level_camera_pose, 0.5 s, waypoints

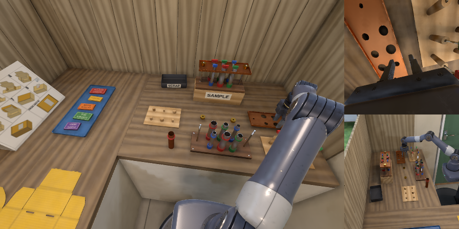R 571 636 511, 0 100 0, -13 0 -99, 40. Base. Camera 702, 0 75 67, 100 0 0
R643659378500600500487500401040 B500500500

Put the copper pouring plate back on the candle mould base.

R643662378500600500487500401022
